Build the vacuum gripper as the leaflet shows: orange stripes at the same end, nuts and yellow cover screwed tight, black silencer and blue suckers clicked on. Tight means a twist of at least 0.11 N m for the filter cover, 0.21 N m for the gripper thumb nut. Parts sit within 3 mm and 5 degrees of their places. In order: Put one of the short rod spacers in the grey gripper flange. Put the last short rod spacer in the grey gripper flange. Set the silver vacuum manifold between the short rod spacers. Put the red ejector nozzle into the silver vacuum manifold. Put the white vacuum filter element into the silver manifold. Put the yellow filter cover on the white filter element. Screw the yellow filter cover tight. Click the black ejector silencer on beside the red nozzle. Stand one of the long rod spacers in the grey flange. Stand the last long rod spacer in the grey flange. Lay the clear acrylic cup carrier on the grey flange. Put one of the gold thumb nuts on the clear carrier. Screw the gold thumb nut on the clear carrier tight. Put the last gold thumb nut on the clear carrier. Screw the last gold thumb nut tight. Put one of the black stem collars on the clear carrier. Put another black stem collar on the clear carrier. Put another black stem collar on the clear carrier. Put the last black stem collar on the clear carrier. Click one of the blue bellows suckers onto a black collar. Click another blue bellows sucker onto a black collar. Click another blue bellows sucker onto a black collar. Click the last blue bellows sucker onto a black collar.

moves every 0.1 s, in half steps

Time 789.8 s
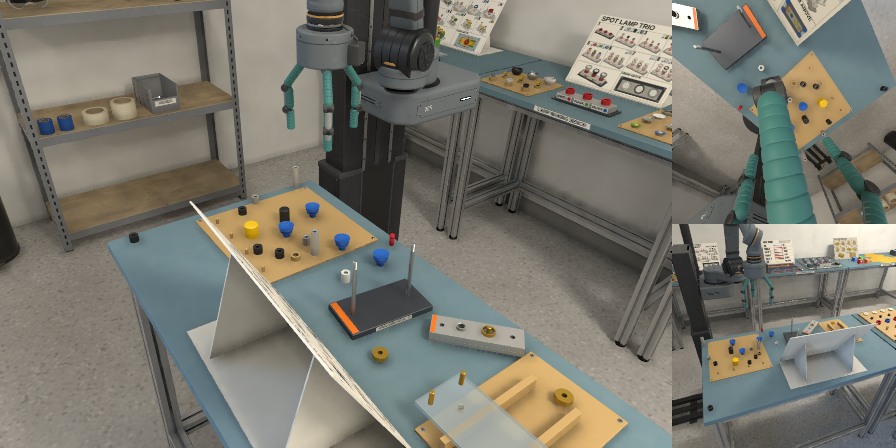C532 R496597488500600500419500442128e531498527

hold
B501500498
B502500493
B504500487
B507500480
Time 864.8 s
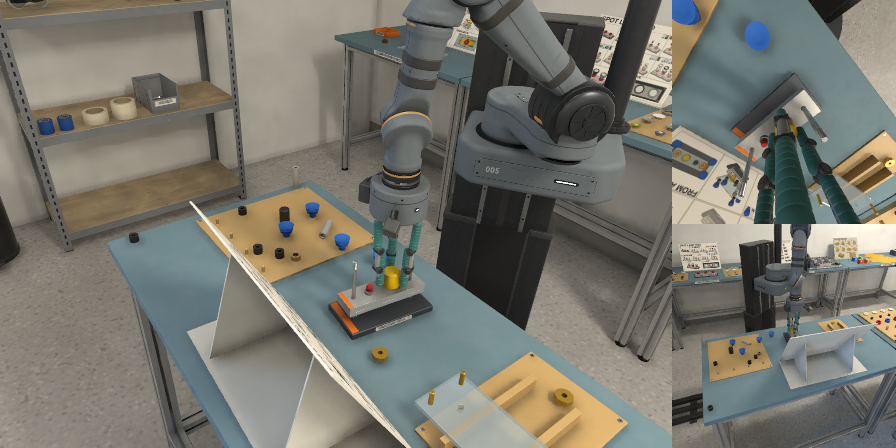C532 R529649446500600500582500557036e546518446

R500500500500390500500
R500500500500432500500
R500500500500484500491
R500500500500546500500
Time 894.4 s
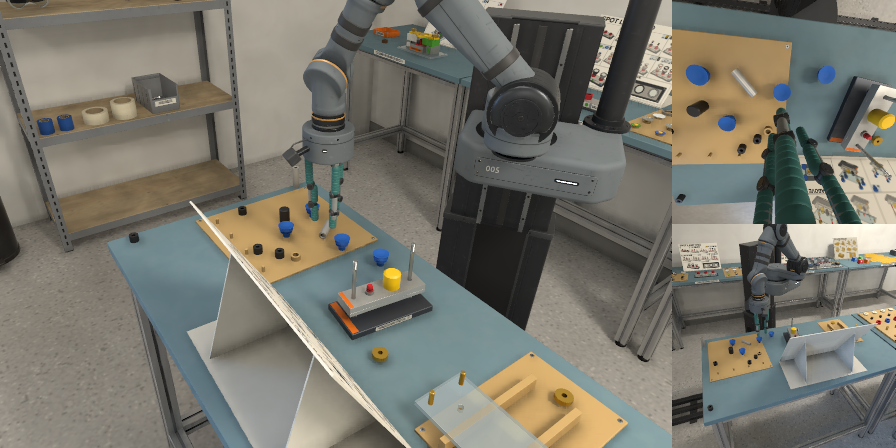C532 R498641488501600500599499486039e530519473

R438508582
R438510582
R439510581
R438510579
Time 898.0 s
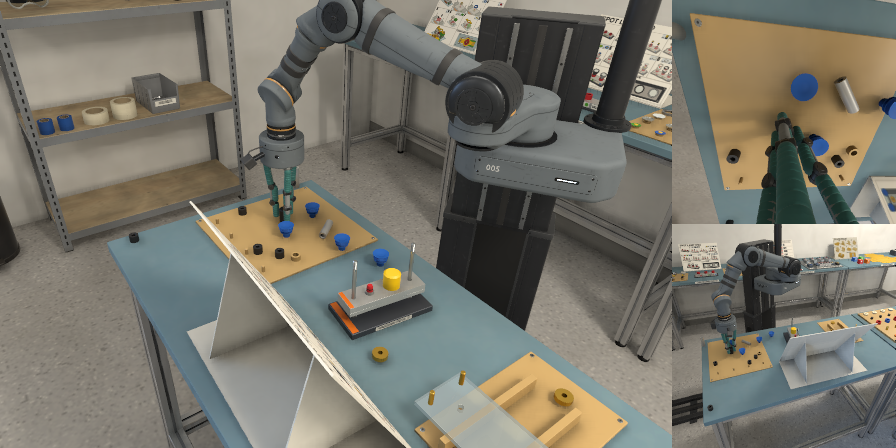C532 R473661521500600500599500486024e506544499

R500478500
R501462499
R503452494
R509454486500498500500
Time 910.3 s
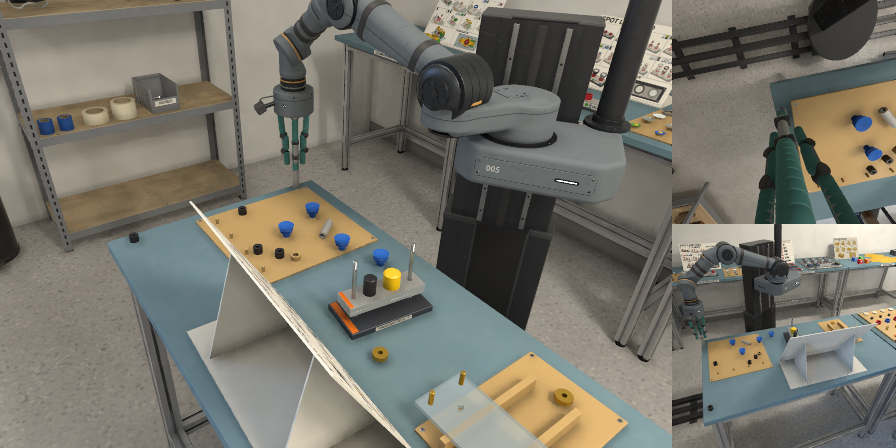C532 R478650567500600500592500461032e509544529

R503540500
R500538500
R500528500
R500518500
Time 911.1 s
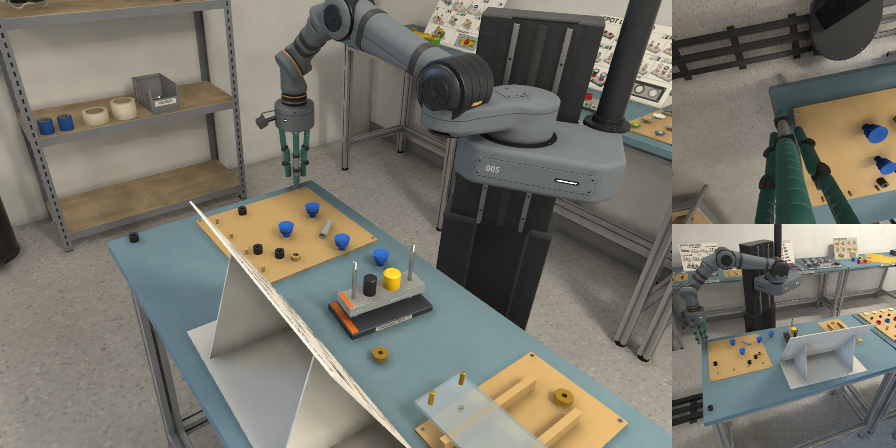C532 R478659567500600500592500461032e508550530

hold
hold
hold
hold
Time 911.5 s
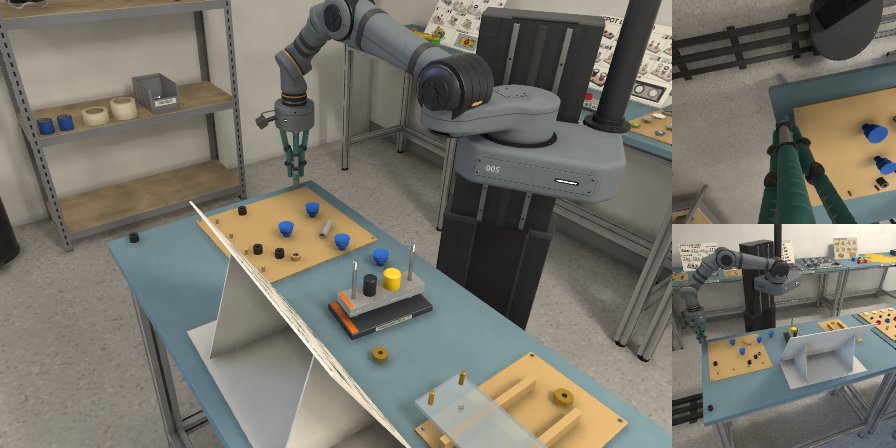C532 R478658567500600500592500461017e508550530

hold
hold
hold
hold
hold
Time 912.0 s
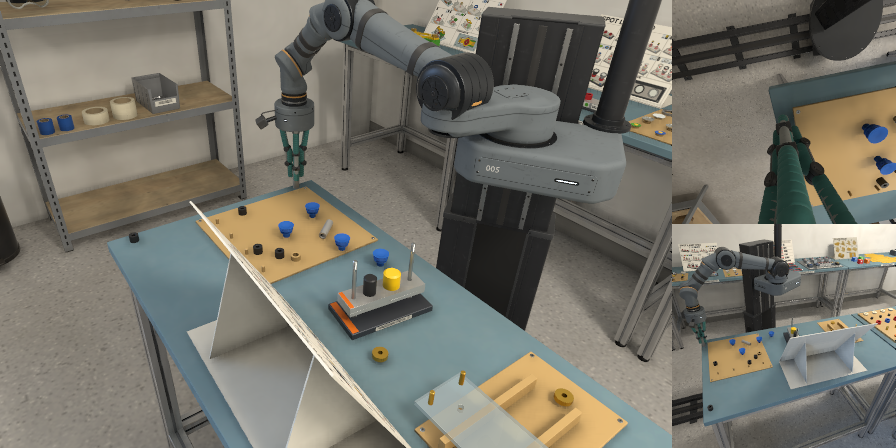C532 R478659567500600500592500461016e508550530

R500490500
R501480499
R507472487
R512466475
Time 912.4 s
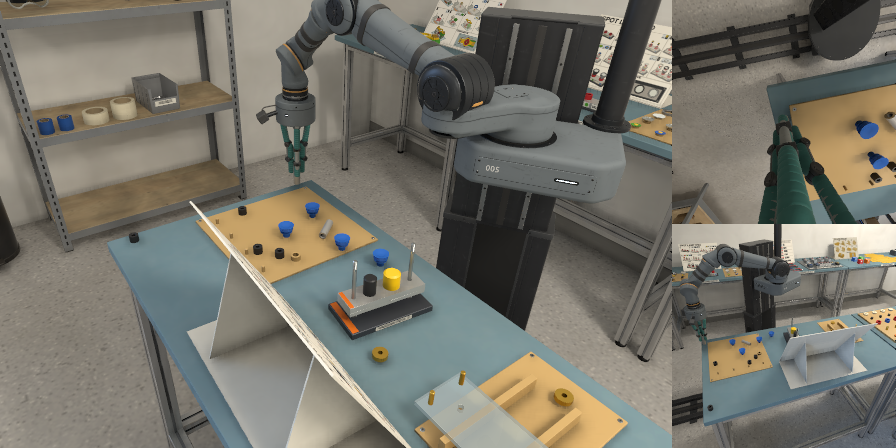C532 R479654566500600500592500461016e509547528

R521466461
R529468447
R537472431
R543472420
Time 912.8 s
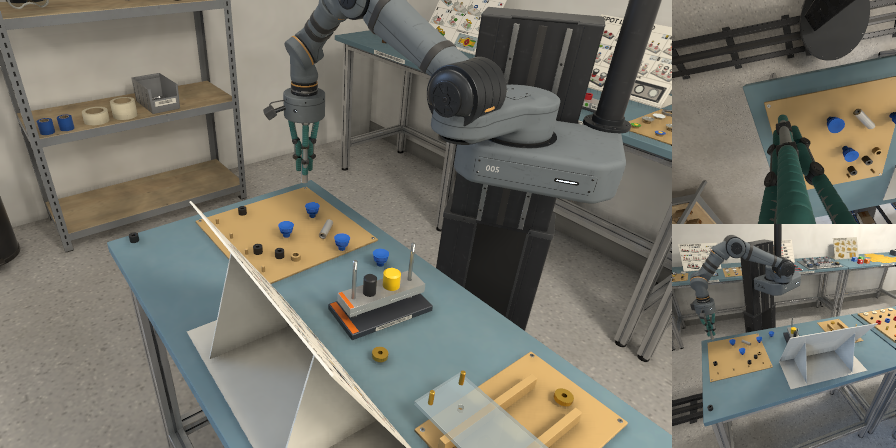C532 R486647553499600501592501461016e515538519

R544472413
R547472410
R547474410
R547474410
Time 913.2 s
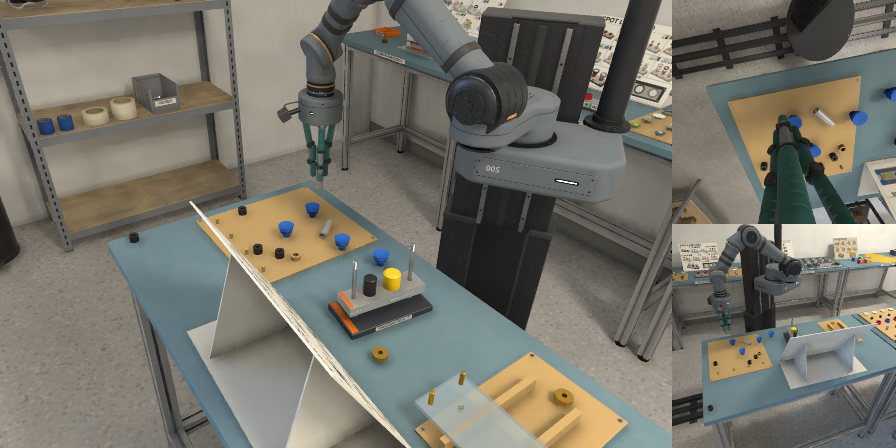C532 R496641533499600501592501461016e524527504

R547472410
R547472410
R548474412
R546474415
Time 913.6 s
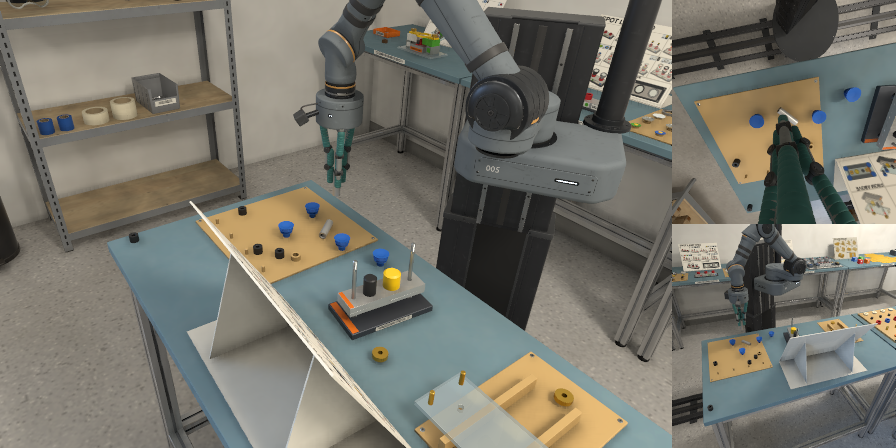C532 R506635514499600501592501461016e534517490

R544474416
R543476417
R541478422
R540478423
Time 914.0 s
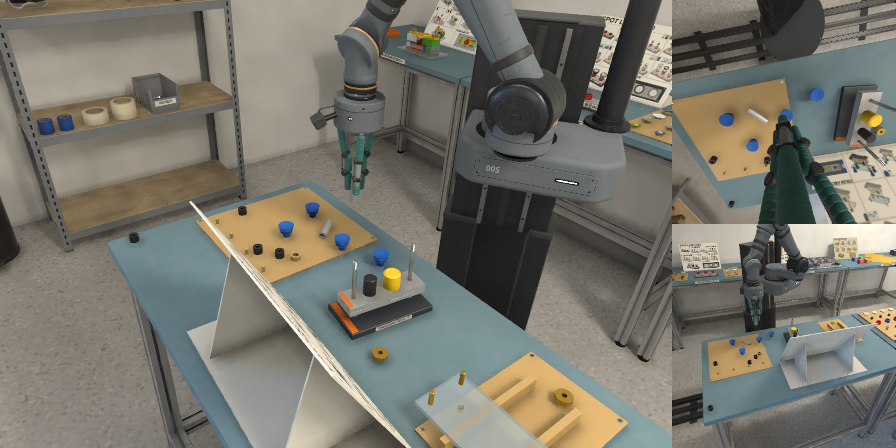C532 R515630496499600501592501461016e544510477

R540476426
R540476426
R538478427
R538480427
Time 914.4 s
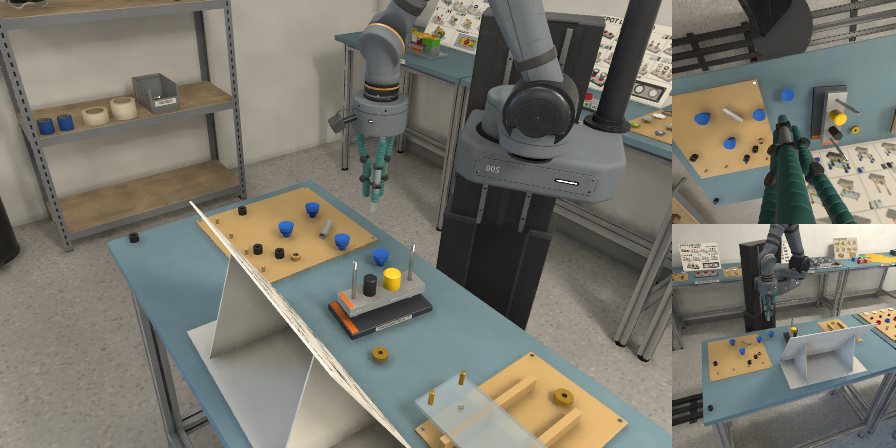C532 R523624480500600501592501461016e555504466

R537478429
R537478429
R537478429e562492466
R537480429
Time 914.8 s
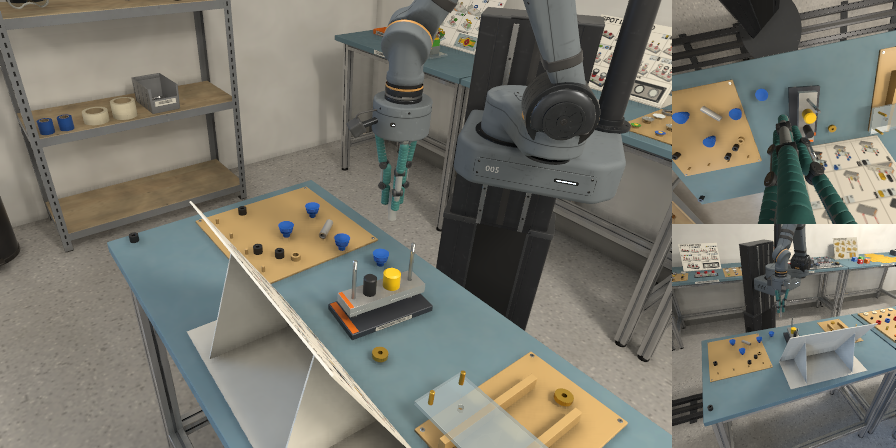C532 R530620466500600501592500461016e568501457

R538482433
R534488437
R525500448
R519510462e516506493
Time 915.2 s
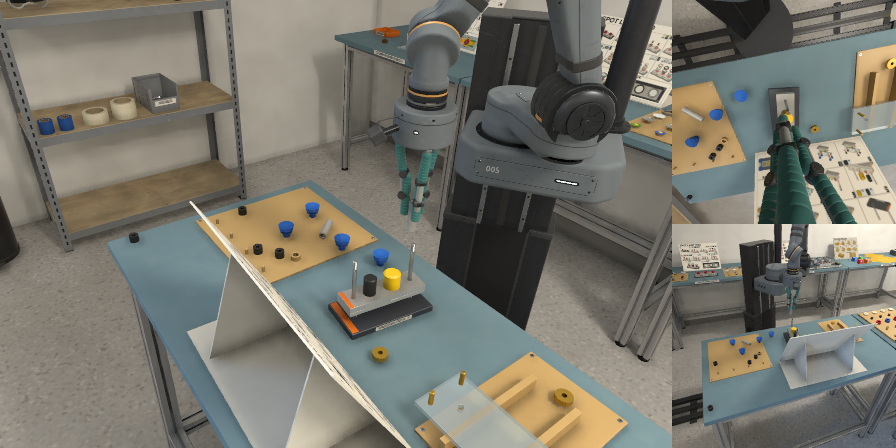C532 R538618452500600501592500461016e577500452

R510514479
R506516494
hold
hold
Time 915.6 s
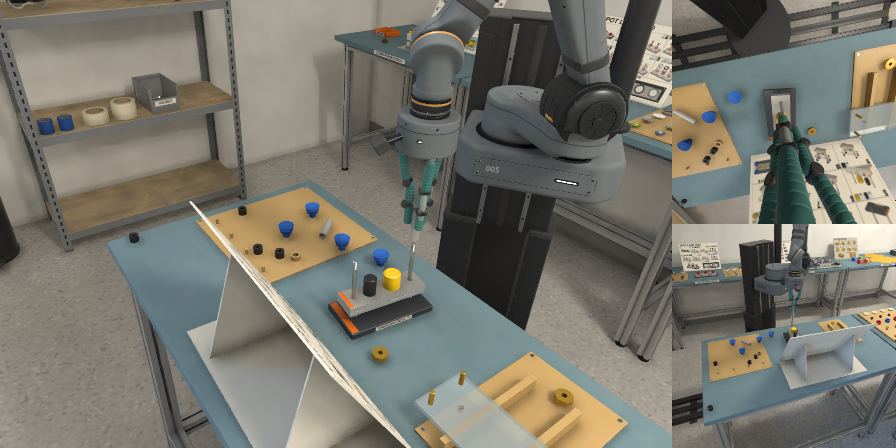C532 R539621450500600500592500461016e577502452

R500500500
hold
hold
hold
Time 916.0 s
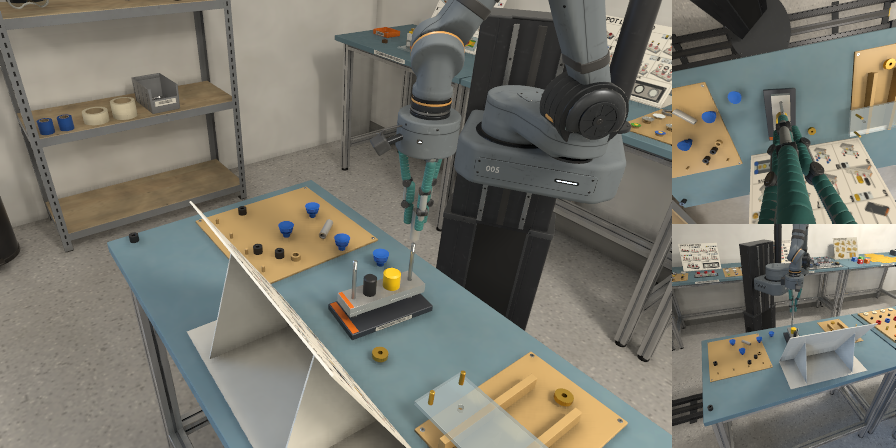C532 R539621450500600500592500461016e577502452

hold
hold
R500506500
R499510499
R499514499
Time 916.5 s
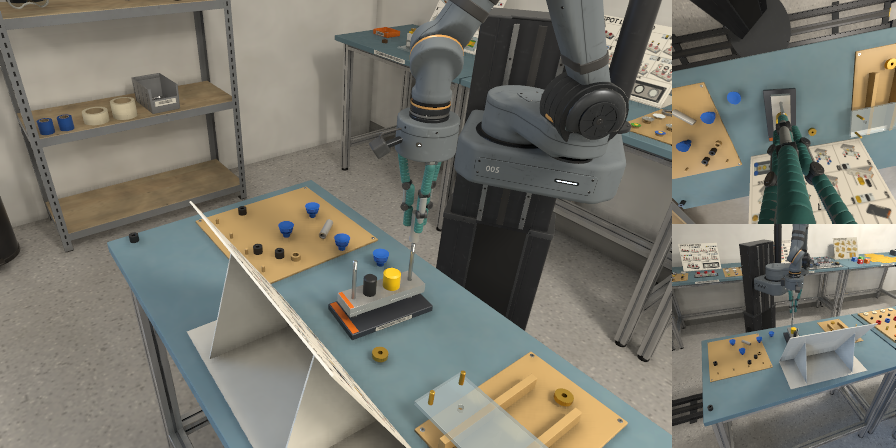C532 R539622450500600500592500461016e575502452

R499514499
R500514500
R500512500e497508503
R500508500
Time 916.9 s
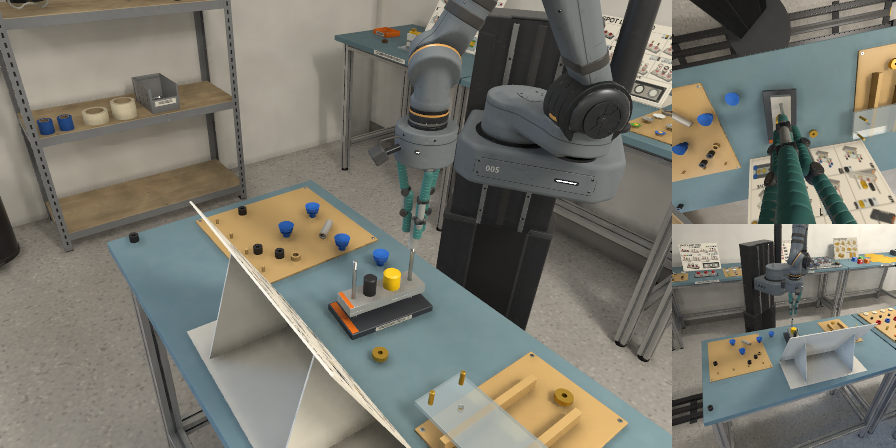C532 R539625450501600500592500461016e573503452

hold
hold
hold
R500508500
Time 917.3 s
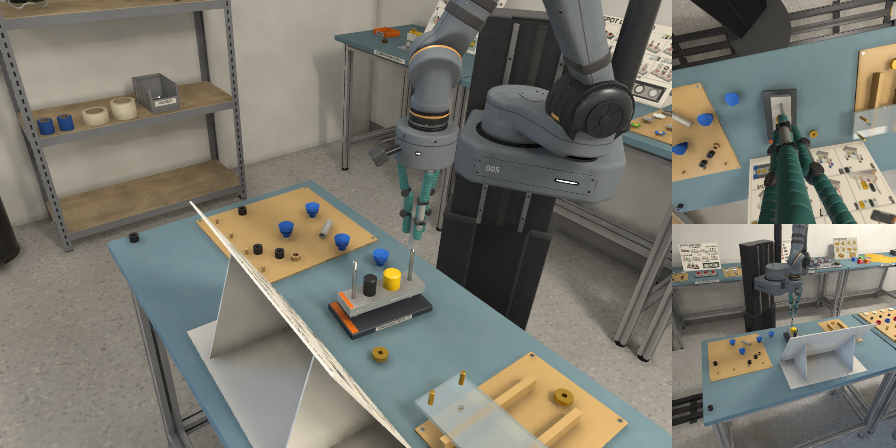C532 R539626450500600500592500461016e573504452

R500520500
R500542500
R500558500
R500566500
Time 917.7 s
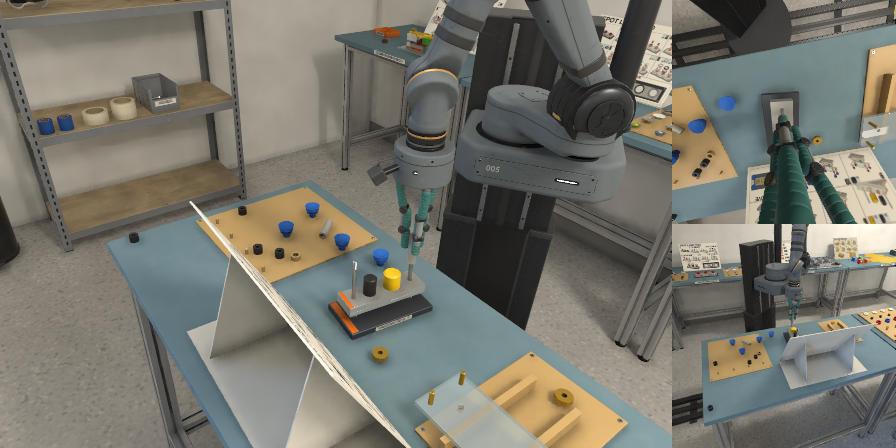C532 R539636450500600500592500461016e566508451

R500562500
R500546500
R500528500
R500512500
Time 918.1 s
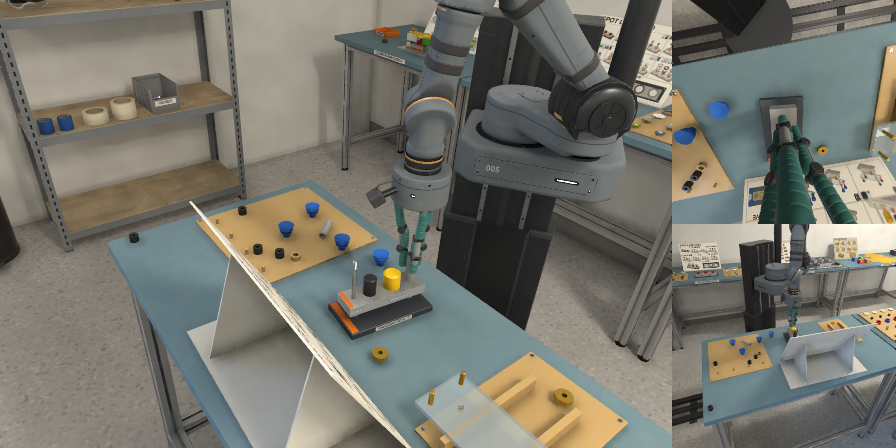C532 R539645450500600500592500461016e558515451

hold
hold
R500500500500500500512
hold
hold
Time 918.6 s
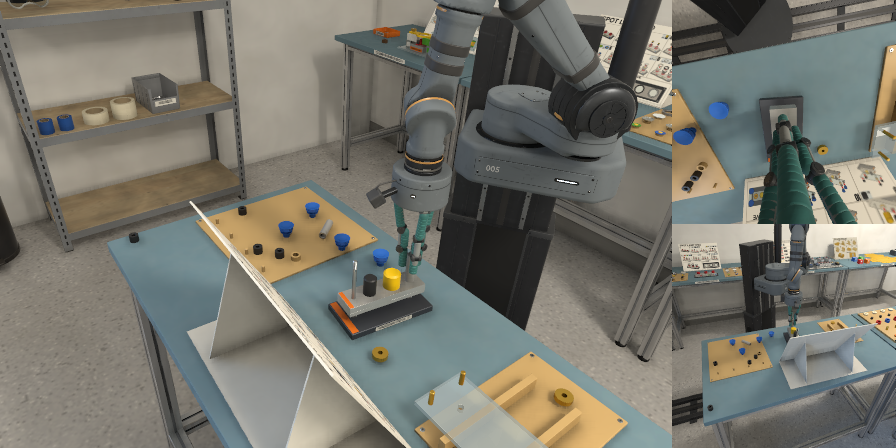C532 R539645450500600500592500461020e558515451

hold
hold
hold
R500496500
R500486500
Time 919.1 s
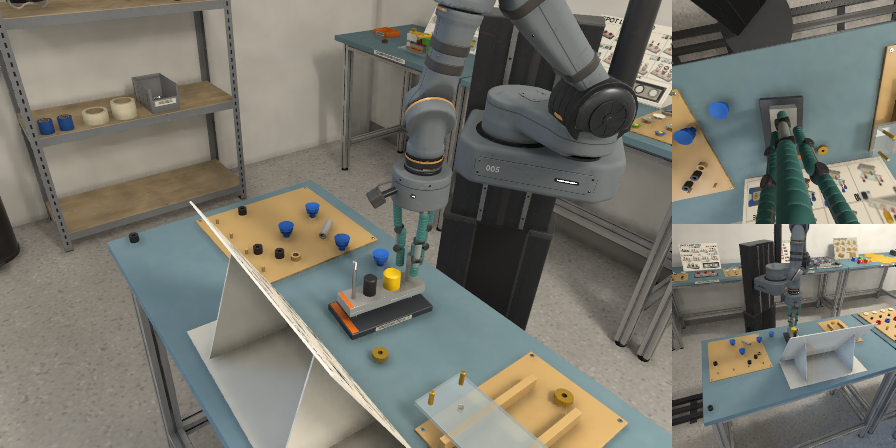C532 R539645450500600500592500461028e558515451

R500468500
R500446500
R500432500
R500426500
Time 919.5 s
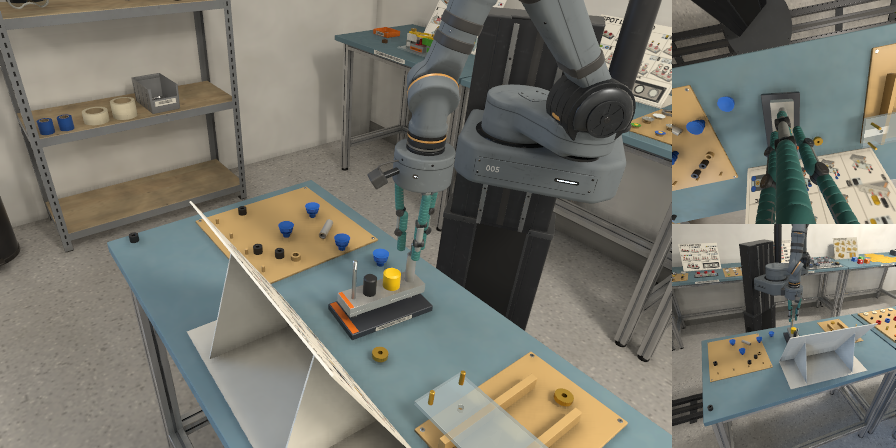C532 R539634450500600500592500461028e566508451

R498434504499496499500
R494450511497492500500
R485474522493486501505
R478496532490478504500
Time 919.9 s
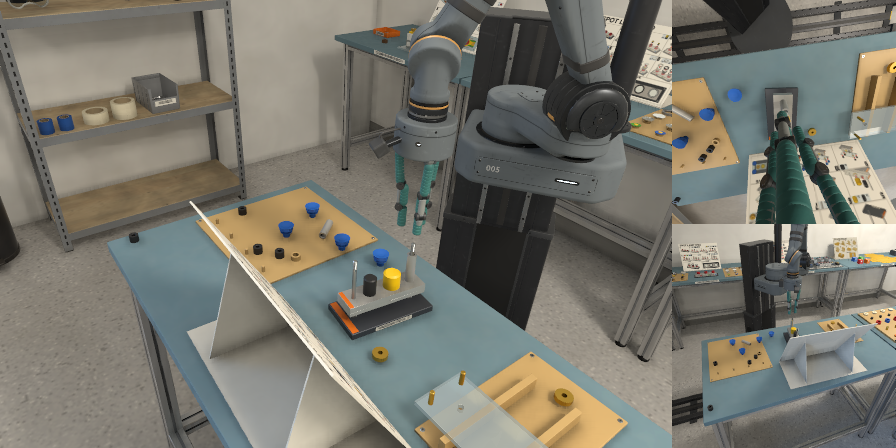C532 R538623452499600498594500465028e574502454

R472510540489470505500
R471518542487468507500
R472522543486466508500
R472522543486466508500
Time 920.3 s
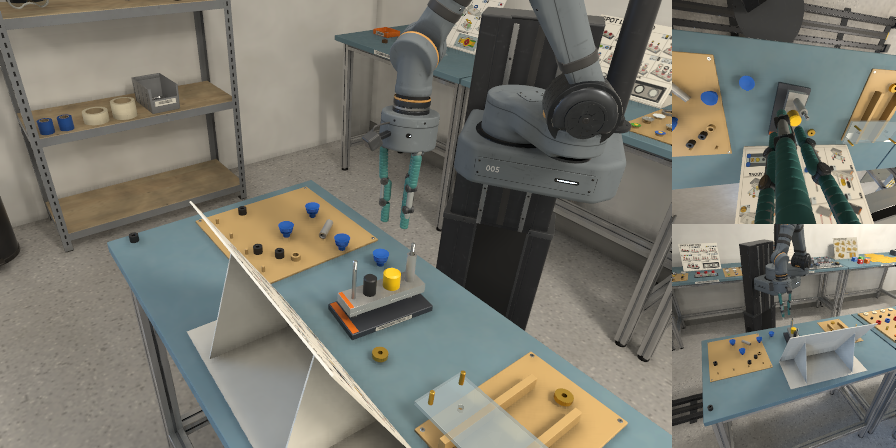C532 R532626462496599486599503489033e568505462

R472520543487466510500e458520546
R472522543487466512500e452518549
R472522543488468514500e455520551
R472522543488468514500e455522554
